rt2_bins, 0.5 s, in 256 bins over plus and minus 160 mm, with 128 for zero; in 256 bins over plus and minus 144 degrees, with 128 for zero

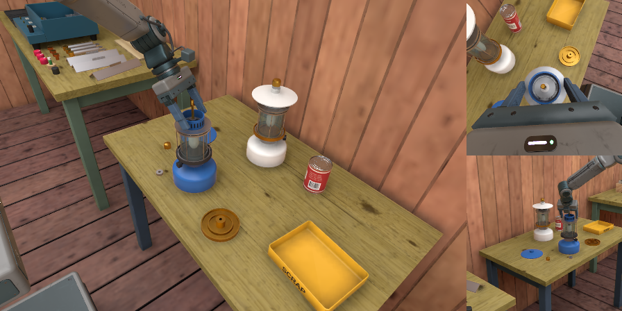R 636 -1 223, 23 -49 -84, -90 -43 1, 79. Base. Camera 257 -586 661, 52 58 -63, 77 -64 5

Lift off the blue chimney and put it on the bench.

0 128 128 127 128 128 128 124 128 128 128
